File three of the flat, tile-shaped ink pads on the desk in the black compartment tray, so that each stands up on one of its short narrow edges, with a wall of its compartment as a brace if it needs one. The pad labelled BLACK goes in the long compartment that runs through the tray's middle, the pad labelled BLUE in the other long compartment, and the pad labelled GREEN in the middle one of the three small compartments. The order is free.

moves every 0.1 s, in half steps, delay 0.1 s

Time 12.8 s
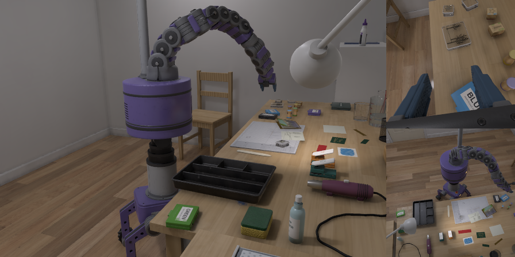C517 R615594743528571564592500460063e561502690

R507526474498480501500
R511538461498474501500
R511542457497468499500
R507552457496466501500
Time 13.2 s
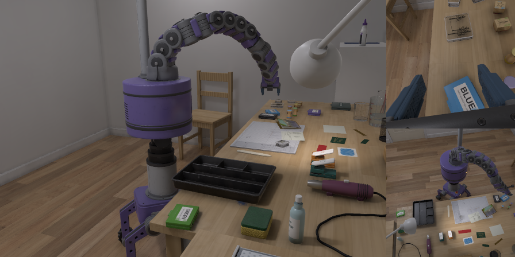C517 R617602736515573567598500479086e571511678

R511556461496468500500
R504558471497472499500
R499554481498478501500
R500546489
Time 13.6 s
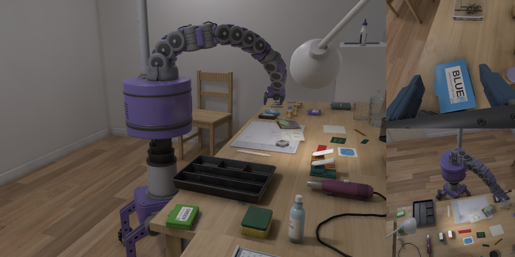C517 R619615730500574567600500500086e580526669

R498540494
R500516500499500498500
R496504501
hold
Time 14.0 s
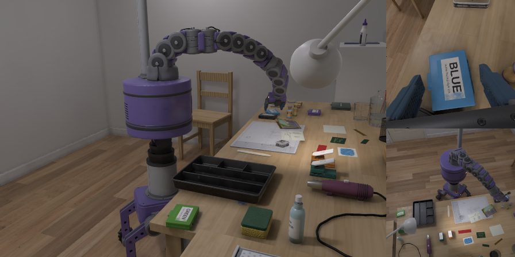C517 R619621729499574567600500501086e580531668

hold
R496510501
R495522504
R495524504
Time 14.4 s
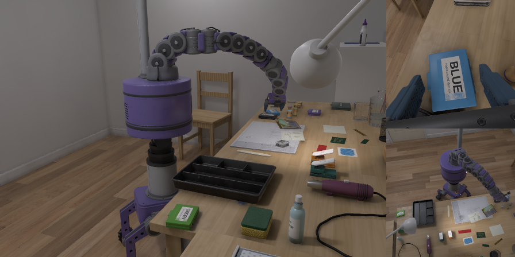C517 R618623730499574567600500501086e580534669

R496516501
R497506499
hold
R497498499500502500477
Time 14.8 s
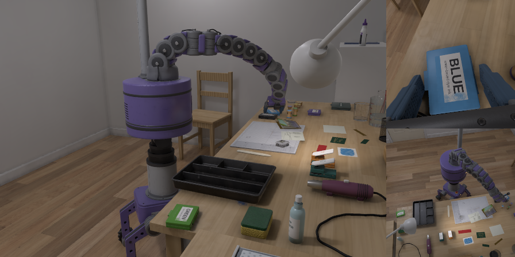C517 R618626730499574567600500501086e580537668

hold
R498496501
hold
R498494501
